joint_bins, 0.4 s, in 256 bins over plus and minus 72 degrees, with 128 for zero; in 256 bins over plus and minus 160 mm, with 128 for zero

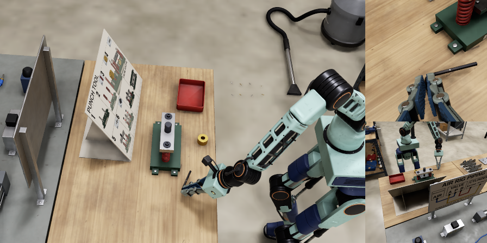R joints -36 39 -4 105 -69 30 -66, 601 203 947, 58 -22 -79, -36 -93 0, 6. Torso joints 397. Base. Camera 739 1086 2410, -6 -63 -77, -100 0 8

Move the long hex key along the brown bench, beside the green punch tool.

127 130 125 129 123 124 134 0 128 128 128 128
